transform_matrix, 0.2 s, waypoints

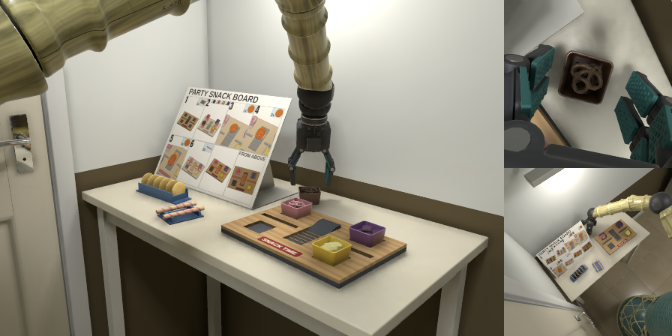R 945 -145 69, 15 13 -98, 60 -80 -1, 76. Base. Camera -22 -773 417, 73 63 -27, 65 -76 0
matrix: 0.782 0.604 0.155 0.945 0.590 -0.797 0.128 -0.145 0.201 -0.009 -0.980 0.069; gripper: 0.076
base: 0.000 0.000 0.000

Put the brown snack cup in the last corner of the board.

matrix: 0.781 0.604 0.158 0.945 0.591 -0.797 0.126 -0.145 0.202 -0.005 -0.979 0.060
